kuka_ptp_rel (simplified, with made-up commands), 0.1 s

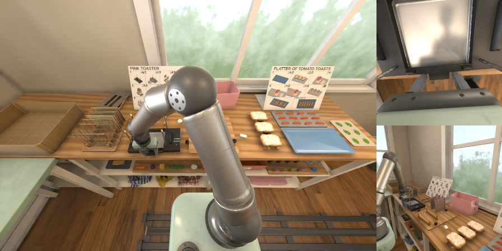R joints -34 32 20 113 -17 38 63, 341 362 843, 0 0 -100, 3 -100 0, 62. Torso joints 474. Base. Camera 9 150 1481, 64 0 -77, 0 -100 0

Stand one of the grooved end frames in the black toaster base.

PTP_REL {A1 0.46, A2 -1.08, A3 0.57, A4 -0.24, A5 0.58, A6 1.30, A7 -0.47}
